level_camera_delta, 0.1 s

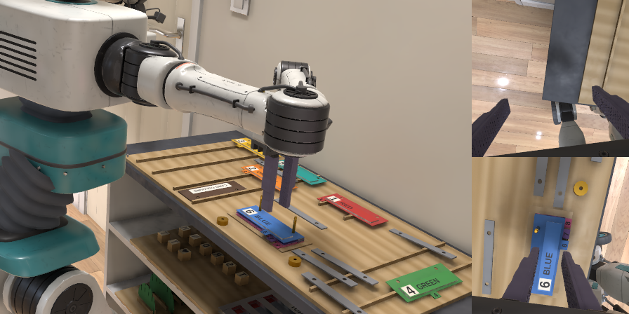R 139 518 1138, 1 100 0, -80 1 -59, 35. L -233 446 1586, 0 100 0, 79 0 -61, 128. Base. Camera 1399, 4 35 94, 99 -11 0

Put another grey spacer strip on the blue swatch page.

R535499450497500499500 L500500500
